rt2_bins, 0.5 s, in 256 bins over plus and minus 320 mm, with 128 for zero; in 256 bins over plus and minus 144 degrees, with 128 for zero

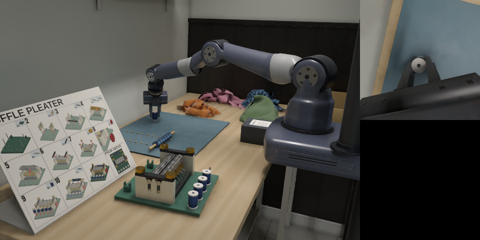R 760 -238 38, 18 -28 -94, -84 -54 0, 26. Base. Camera 5 1119 510, 40 -87 -31, -91 -42 2

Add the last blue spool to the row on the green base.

0 124 132 137 128 128 128 208 128 128 128
